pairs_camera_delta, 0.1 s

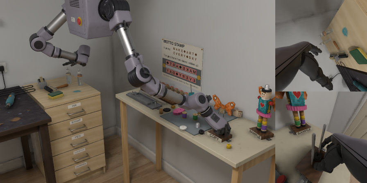R 432 207 1628, 25 71 66, 73 30 -61, 29, tips 15 16 124, 23 78 126, 5 43 70, -12 41 61, -27 38 57. L -495 -195 2242, -89 38 26, -23 13 -96, 96, tips 15 12 123, 26 -105 124, 5 -106 125, -16 -106 122, -40 -102 103. Base. Camera 1643, -3 -93 -37

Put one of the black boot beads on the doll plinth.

R: position x=-10 y=-10 z=-3 rotation rx=-0.6 ry=+5.6 rz=+4.2 grip=-2 thumb thumb_x=+0 thumb_y=+1 thumb_z=+0 index index_x=+0 index_y=-1 index_z=+0 middle middle_x=+0 middle_y=+0 middle_z=+4 ring ring_x=+0 ring_y=-1 ring_z=+4 little little_x=+0 little_y=+0 little_z=+2 | L: position x=+0 y=+0 z=+0 | base forward=+0 left=+0 turn_left=+0.0
